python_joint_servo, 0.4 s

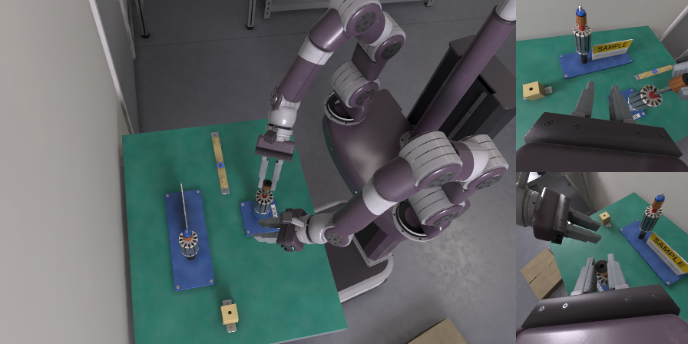R joints -2 -9 40 127 108 39 27, 379 -43 215, 44 62 -65, 82 -58 1, 23. L joints -6 -8 59 110 132 36 18, 432 54 167, 59 -50 -64, -64 -76 0, 30. Torso joints 683. Base. Camera 696 417 1225, -26 -43 -86, -91 40 8
right.servo_j([-0.038, -0.150, 0.699, 2.219, 1.884, 0.681, 0.467])
right.gripper.move(0.023)
left.servo_j([-0.098, -0.140, 1.033, 1.927, 2.309, 0.634, 0.314])
left.gripper.move(0.030)
torso.move(0.683)
base.move(0.000, 0.000, 0.000)

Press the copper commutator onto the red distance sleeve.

right.servo_j([-0.036, -0.142, 0.721, 2.206, 1.903, 0.687, 0.441])
right.gripper.move(0.000)
